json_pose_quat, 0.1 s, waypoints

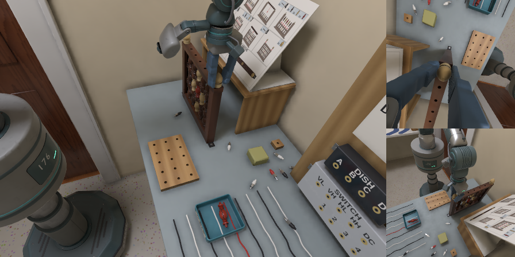R 698 129 292, 0 -1 -100, -96 -28 0, 26. Camera 591 -421 690, 6 67 -74, 100 -6 4
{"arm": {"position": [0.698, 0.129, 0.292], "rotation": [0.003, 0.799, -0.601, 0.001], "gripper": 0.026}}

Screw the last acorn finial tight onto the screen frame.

{"arm": {"position": [0.699, 0.137, 0.292], "rotation": [0.004, 0.597, -0.802, 0.001], "gripper": 0.000}}
